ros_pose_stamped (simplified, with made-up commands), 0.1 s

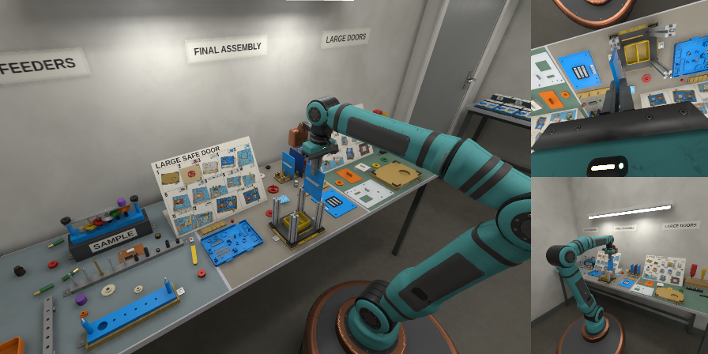R 420 -40 255, 0 0 -100, 23 97 0, 4. Base. Camera 13 672 771, 56 -61 -56, -73 -68 1
pose: {position: {x: 0.4204, y: -0.0397, z: 0.2551}, orientation: {x: 0.118, y: 0.993, z: -0.001, w: 0.002}}
gripper: {position: 0.0039}
base: {forward: 0.0000, left: 0.0000, turn_left: 0.000}

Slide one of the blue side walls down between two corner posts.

pose: {position: {x: 0.4205, y: -0.0397, z: 0.2503}, orientation: {x: 0.118, y: 0.993, z: 0.000, w: 0.002}}
gripper: {position: 0.0000}
